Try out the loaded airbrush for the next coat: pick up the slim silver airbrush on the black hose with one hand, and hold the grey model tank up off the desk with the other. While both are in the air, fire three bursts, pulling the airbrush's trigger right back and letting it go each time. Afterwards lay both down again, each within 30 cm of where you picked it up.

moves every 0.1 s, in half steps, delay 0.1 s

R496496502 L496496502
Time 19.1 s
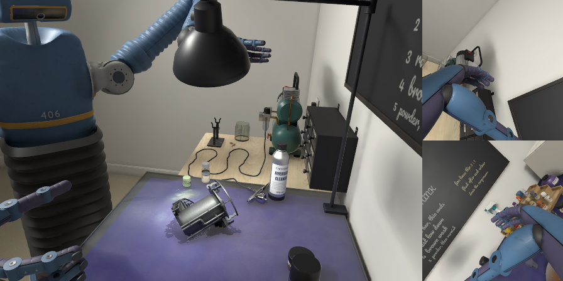C522 R458556325589491544545510411116t515473639i523611642m506611642r489611637e310629369 L544518493595502468470472409117t515527639i523389642m506389642r489389637e492473601

hold
Lr500512501
R497496499 Lr499550491
L497496499i501500500r500572464
Lr502562437
Lr502529445
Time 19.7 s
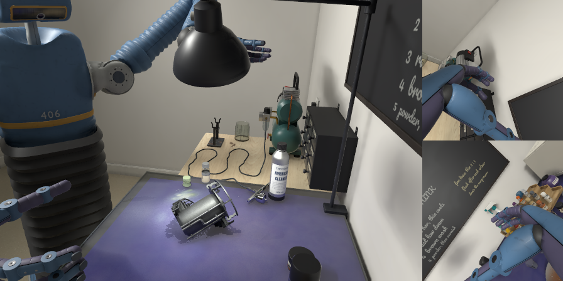C522 R458556324589491544545510411116t515473639i523611642m506611642r489611637e310629369 L544518493595502468470472409117t515527639i523389642m506389642r489440627e492473600

hold
Lr501500491
hold
L498492496502502499500t500497501i500504500m500504500e499490489
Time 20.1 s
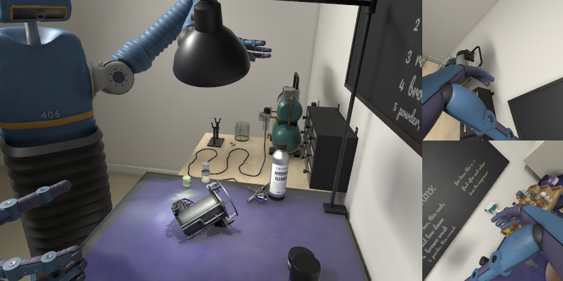C522 R458556324589491544545510411116t515473639i523611642m506611642r489611637e310629369 L544518493595502468470472409117t515527639i524389642m506389642r491469572e492473600

L499488489505506497500t500493502i500507500m500507500e485472481
L502478474508510494500t500491502i500510500m500510500e472448467
L504470460513516491500t500489502i500510500m500511500e470446464
L508462446518522491500t500490503i500511500m500511500
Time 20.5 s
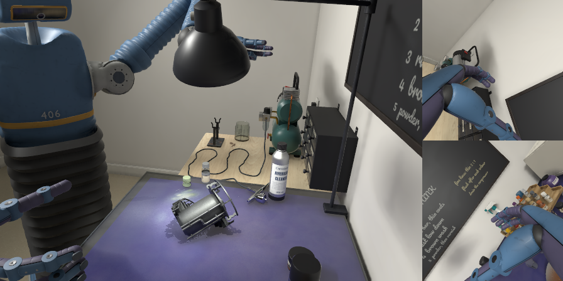C522 R458556325589491544545510411116t515473639i523611642m506611642r489611637e310629369 L545516490593501464466476409111t515522640i524396642m506396642r491469571e488467597

L511460438522526491500t500490502i500510500m500510500e494478476
L512456433523528488500t500492500i500505500m500505500e503490480
L514452432524530485500t500497498i499500500m501500500e501488479
L513452430524530485500t500489501i499505500m500504499r500500498e493482479
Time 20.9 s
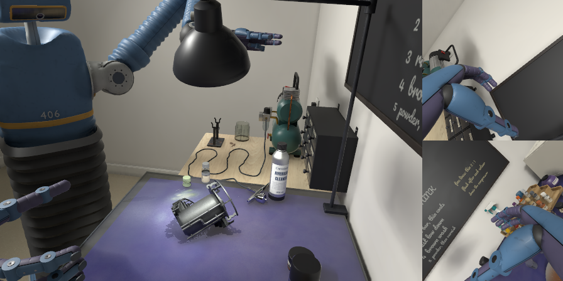C522 R457556324589491544545510411116t515473639i523611642m506611642r489611637e310629369 L547509476586501449449492414084t515507644i524409642m506409642r491469571e485461593

L511450429525530487500t500504500i500502500m500502500r500499500e488478477
L511452429523528488500t500500497r500500501e491482478
L513450430522528486500t500490501i500507500m500507500r500500499
L513452430522530486500t500500498i500499500m500499500r500501500
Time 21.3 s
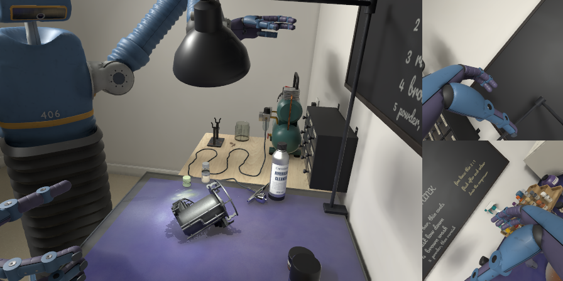C522 R457556324589491544545510411116t515473639i523611642m506611642r489611637e310629369 L550500460574504433433511427083t515508643i523411642m506410642r491468570e482456589

L513450430525530487500t500499500i500501500m500501500
L514452432525530487500t500506497i500495500m500496500r500500501e501490479
L512452433522530486500i500498500e501490477
L508466442523530488500e494484476
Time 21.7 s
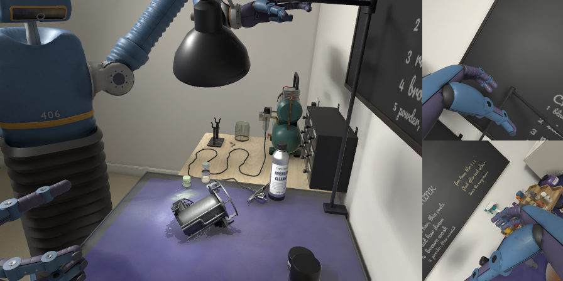C522 R458556325589491544545510411116t515473639i523611642m506611642r489611637e310629369 L553491444560511420422529445079t515505642i523412642m506412642r491469570e480453585

L504484455523530488500e484480479
L496508475523528488500e488488490
L490532494523528488500e499504507
L486550507524530490500e509516522
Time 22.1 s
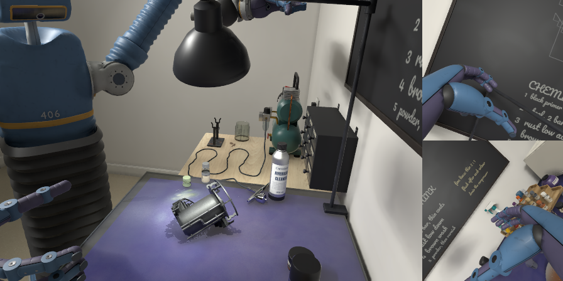C522 R458556324589491544545510411116t515473639i523611642m506611642r489611637e310629369 L554489434544521412416543468082t515507641i523410642m506411642r491469571e476449582

R499496503 L484560513525530492500e517524527
L482562514524528490500e518526527
L482562514524528490500e513518516
L480564513524530490500e509512509
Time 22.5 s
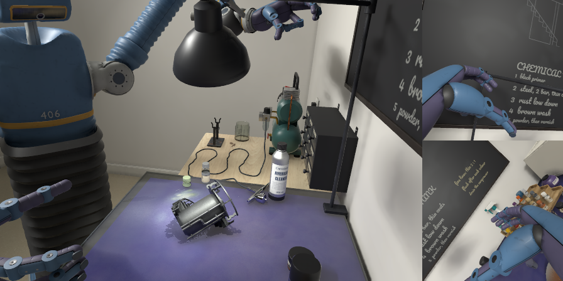C522 R458556325589491544545510411116t515473639i523611642m506611642r489611637e310629369 L550502436527534410415553494082t515507641i523410642m506410642r491469571e478453589

L480562513525530492500e515518512
L485546510520522494500e519520510
L492518506
hold
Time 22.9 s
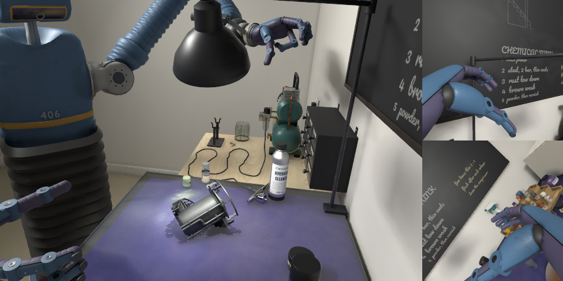C522 R458556324589491544545510411116t515473639i523611642m506611642r489611637e310629369 L546516438512547413420557520082t515507641i523410642m506410642r491469571e479456592

R496496500 L496496500
hold
hold
hold
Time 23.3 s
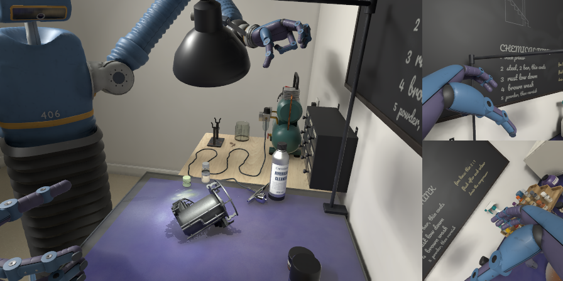C522 R458556324589491544545510411116t515473639i523611642m506611642r489611637e310629369 L546517438511548413420557521082t515507641i523410642m506410642r491469571e479456592

R496496502 L496492502
R494494501 L494490501
R494494501
hold
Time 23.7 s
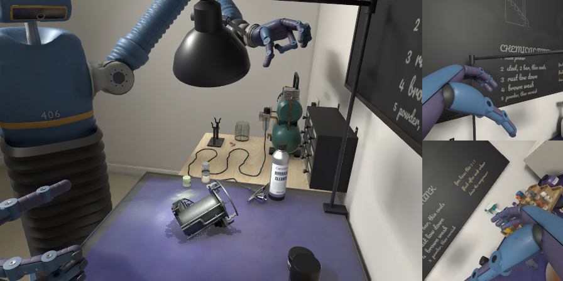C522 R457556325589491544545510411116t515473639i523611642m506611642r489611637e310629369 L546516438511548413420557521082t515507641i523410642m506410642r491469571e479456593

hold
R504500512497500504500 L491522505511512494500e512508498
R512506523496500509500 L485550510520524490500e520518503
R521516541494502514500 L482564514524528490500e527528509
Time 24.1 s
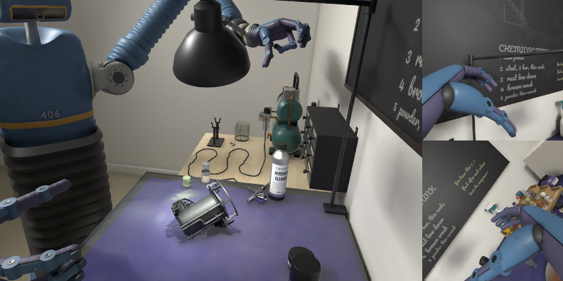C522 R458556325589492544545510411116t515473639i523611642m506611642r489612637e310629369 L545518438510550414422557525082t515507641i523410642m506410642r491469571e479456593

R531524556492502520500 L482566514525528492500e537540515
R541530571489502526500 L481562512525528492500e546554523
R547534582487502531500 L480562510526528489500e552566527
R549538585486502534500 L482564509526526489500e552568522
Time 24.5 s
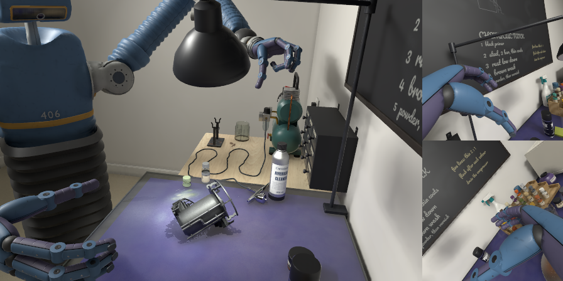C522 R464562336590507543543511410116t515473639i523611642m506611642r489612637e313628369 L541533441497564423433556549082t515507641i523410642m506410642r491469571e485463597

R548536583486502534500 L483566507528524488500e553568515
R544534581486500534500 L486568503528520485500
R541534583486500534500 L488570502530516484500
R533530582484502535500 L488572499531514482500
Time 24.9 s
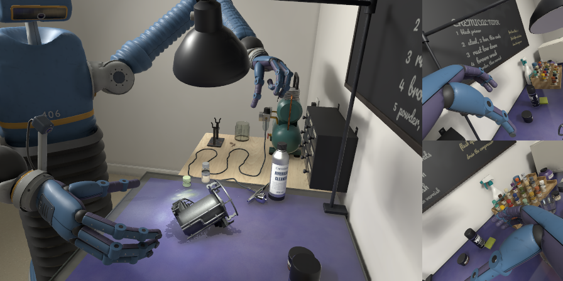C522 R475572353586532540538512408116t515473639i523611642m506611642r489612637e321625368 L538548443491578438448549570082t515507641i523410642m506410642r491469571e494475600

R531528581484502535500 L490574498533514481500
R527528578484502535500 L490574498533512481500
R529530582484502535500e563460492 L491576500531512482500
R527528583484502535500e570456495 L487574497531512482500
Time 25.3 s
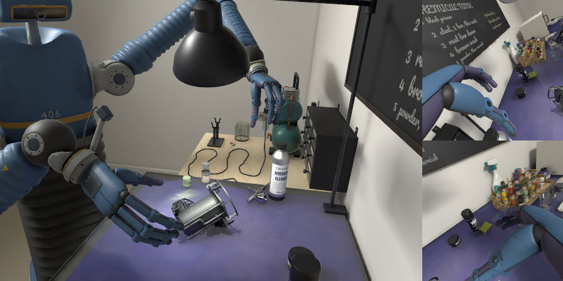C522 R482581372573559533533511406116t515473639i523611642m506611642r489612637e335617366 L537568445499592461463535586082t515507641i523410642m506410642r491469571e497469587

R528526585485502537500e580456502 L488576499531512482500e482418356
R529522591487500536500e588456509 L487574497533512481500e471418330
R530522597486500534500e590450512 L490578498533512481500e472438325
R529522600487500531500e582422498 L493576499530512484500e492472353
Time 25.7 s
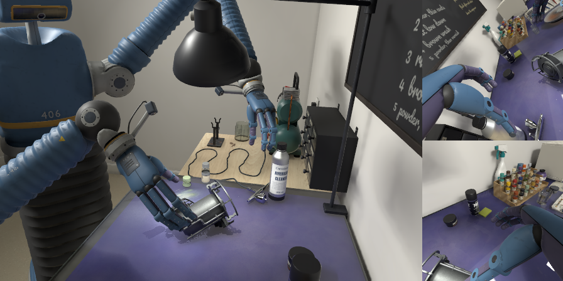C522 R487588387558577526530510405116t515473639i523611642m506611642r489612637e347610366 L536583445508598480473521594082t515507641i523410642m506410642r491469571e492455563

R526520590488502529500e570396486 L498554501522510491500e511502418
R516512557492502520500e544422489 L500522504e517512471
R503500523 Le512510494
hold
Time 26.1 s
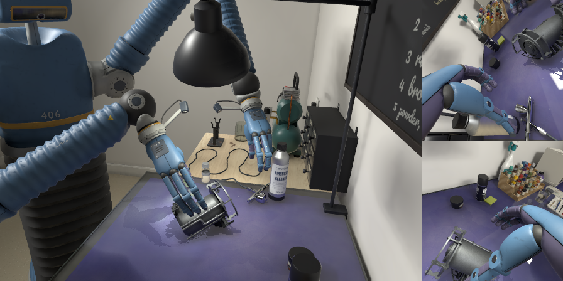C522 R492594404542589518527507404116t515473639i523611642m506611642r489612637e361593365 L537595446514599495481507598082t515507641i523410642m506410642r491469571e490451543

L495494498
hold
hold
hold
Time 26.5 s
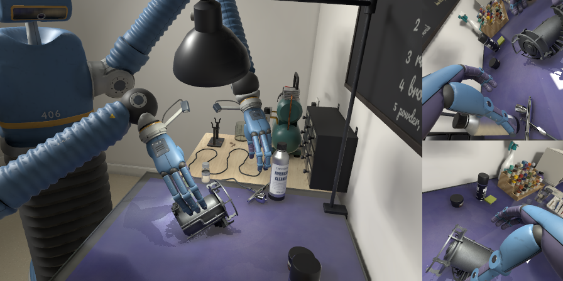C522 R491593404542589519527508404116t515473639i523611642m506611642r489612637e361593365 L536594446514599495481508598082t515507641i523410642m506410642r491469571e490450543

R499496503 L499498503
hold
hold
R497496499
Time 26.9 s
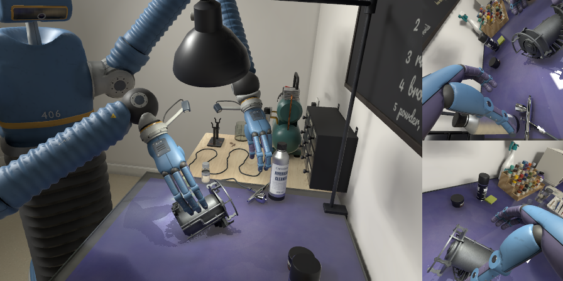C522 R492593404542589519527508404116t515473639i523611642m506611642r489612637e362593365 L537595446514599495481508598082t515507641i523410642m506410642r491469571e490450543

hold
hold
hold
L494500501500502500500
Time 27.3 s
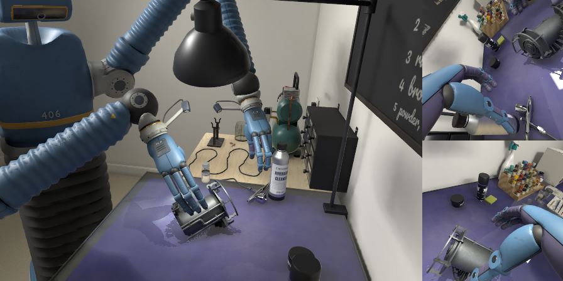C522 R492593404542589519527508404116t515473639i523611642m506611642r489612637e362593365 L537595446514599495481508598082t515507641i523410642m506410642r491469571e490450543

L488510502504504503500
L481520503507506505500
R498498501 L479526504507506505500
L479528504507506505500e551552530
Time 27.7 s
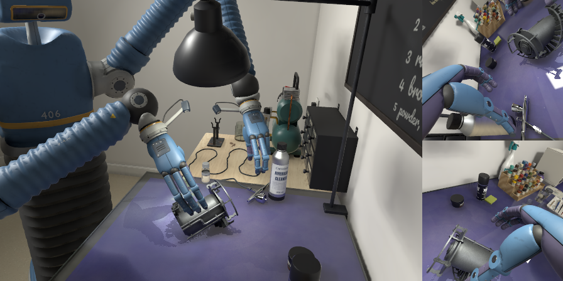C522 R492593404542589519527508404116t515473639i523611642m506611642r489612637e362593365 L535598446512599497483505598082t515507641i523410642m506410642r491469571e494454546

L480530506508506503500e559566544
L488528506509504500500e564578555
L496526505507502496500e563582553
L503520501503500494500e556580547
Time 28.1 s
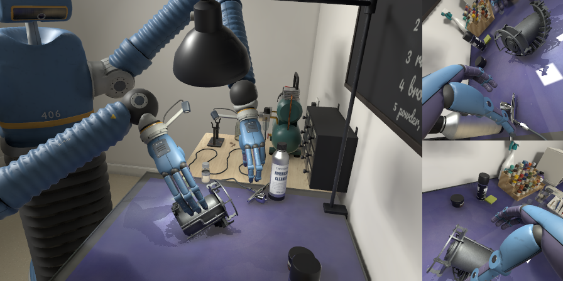C522 R492594404542589519527508404116t515473639i523611642m506611642r489612637e362593365 L532604448510599503487498599082t515507641i523410642m506410642r491469571e503464554

L510516497502498490500e548572540
L513510495499496489500e540568529
L515502494499496489500
L512500498497496490500
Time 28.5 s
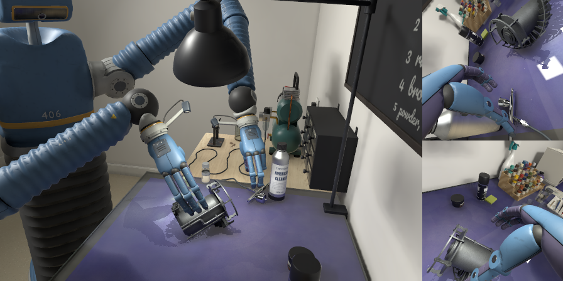C522 R492594404542589519527508404116t515473639i523611642m506611642r489612637e361593365 L535609447516599505485498599082t515507641i523410642m506410642r491469571e513481565

L508496498496496493500
L504498500498498496500
R498496501
L497496499
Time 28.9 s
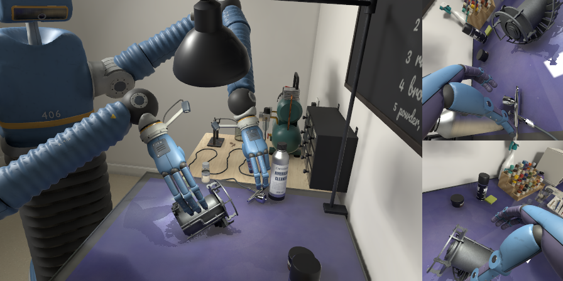C522 R492594404542589519527508404116t515473639i523611642m506611642r489612637e361593365 L537609447520598504483500599082t515507641i523410642m506410642r491469571e515485568

hold
hold
L496496502
hold
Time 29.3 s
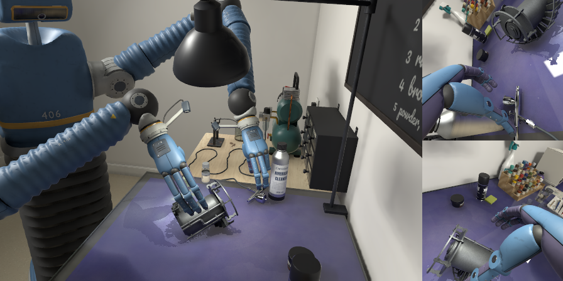C522 R492594404542589519527508404116t515473639i523611642m506611642r489612637e361593365 L537609447520598504483500599082t515507641i523410642m506410642r491469571e515485568

hold
L496494500
hold
hold
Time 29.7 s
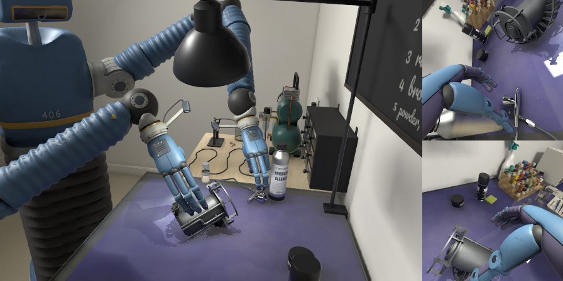C522 R492594404542589519527508404116t515473639i523611642m506611642r489612637e361593365 L537609447520598504483500599082t515507641i523410642m506410642r491469571e515485568

hold
R506512511498500501500 L504508503
R513530520497500504500 L511522503
R522548529497500506500 L513538504
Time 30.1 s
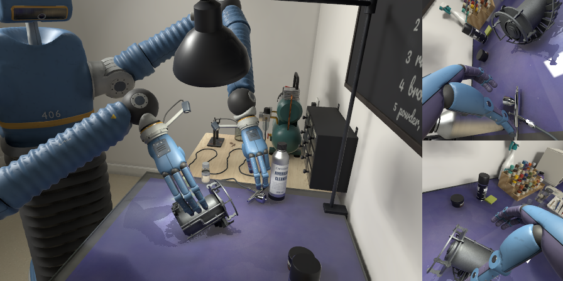C522 R492594405542589518527507404116t515473639i523611642m506611642r489612637e362593365 L537609447520598504483500599082t515507641i523410642m506410642r491469571e516486568

R526556534497500508500e533514525 L511546503
R527562531497500506500e529516526 L506546503
R525562523e522522525 L501538502
R521556514e514526522 L496524500
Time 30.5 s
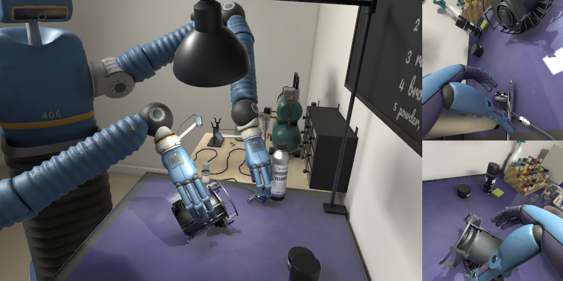C522 R498607411537591517526507404116t515473639i523611642m506611642r489612637e368596370 L540619447520598504483500599082t515507641i523410642m506410642r491469571e520494568

R517548511e513524520 L496514500
R511534508
R506520503
R502508504
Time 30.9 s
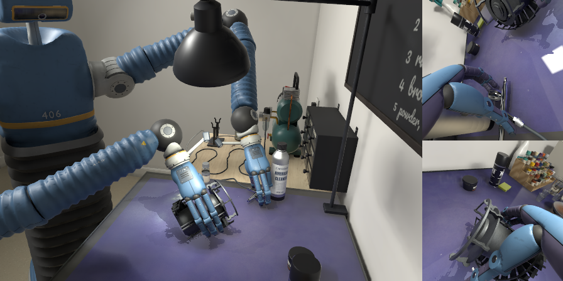C522 R502618413537592516526506404116t515473639i523611642m506611642r489612637e369601373 L540623447520598504483500599082t515507641i523410642m506410642r491469571e523499569

hold
hold
R497496499t500502501i500498500m500498500r500498500 Lt500498500i500502500m500502500
Rt500504502i500495500m500495500r500495500 Lt500495501i500505500m500505500
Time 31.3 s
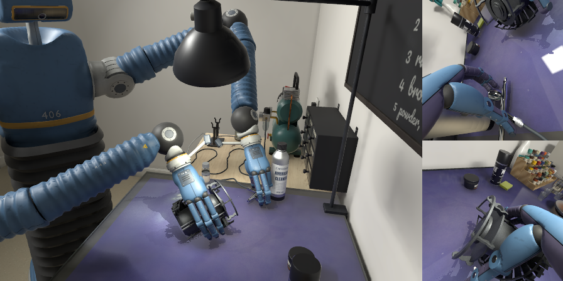C522 R503619414537592516526506404116t515473639i523611642m506611642r489612637e370602374 L540623447520598504483500599082t515507641i523410642m506410642r491469571e523499569

Ri500495500m500495500r500495500 Lt500492502i500508500m500508501
Rt500504502i500495500m500495500r500495500 Lt500495501i500505500m500505500
Rt500505501i500495500m500495500r500495500 Lt500495501i500505500m500505500
Rt500506501i500495500m500495500r500495500 Lt500496501i500505500m500500499
